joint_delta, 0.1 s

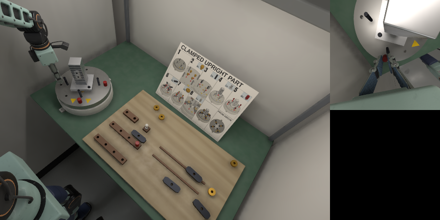R joints -48 41 1 89 -1 50 64, 397 412 122, 0 0 -100, -26 -97 0, 17. Torso joints 441. Base. Camera 203 -291 821, 48 27 -83, 64 -76 12

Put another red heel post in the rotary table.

R498501500500500499501483
